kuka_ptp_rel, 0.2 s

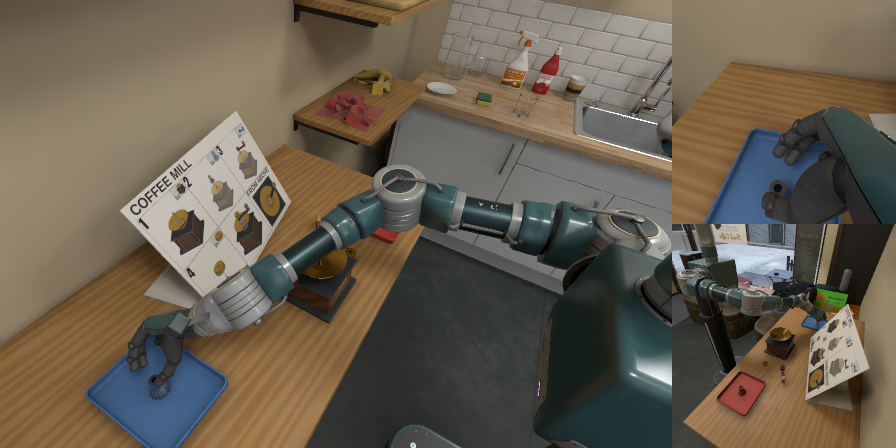R joints 85 -2 -102 66 -132 39 -72, 649 268 72, 4 60 -80, 100 -5 1, 35, tips 15 22 124, 24 72 126, 7 72 125, -10 40 66, -21 39 59. Torso joints 708. Base. Camera 295 365 675, 30 -67 -68, -87 -48 9

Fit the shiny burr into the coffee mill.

PTP_REL {A1 -0.17, A2 -0.02, A3 -0.05, A4 -0.08, A5 -0.07, A6 -0.11, A7 -0.03}
GRIP(35.7)
